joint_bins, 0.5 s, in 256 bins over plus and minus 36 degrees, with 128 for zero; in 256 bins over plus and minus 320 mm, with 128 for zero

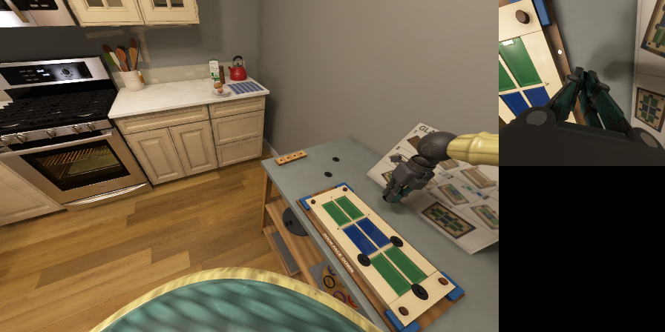R joints 140 49 26 112 -68 -60 28, 673 -366 102, 0 0 -100, 20 -98 0, 8. Torso joints 626. Base. Camera 129 25 619, 69 23 -68, 32 -95 0

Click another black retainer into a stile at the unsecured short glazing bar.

130 122 126 161 114 143 164 0 128 128 128 128
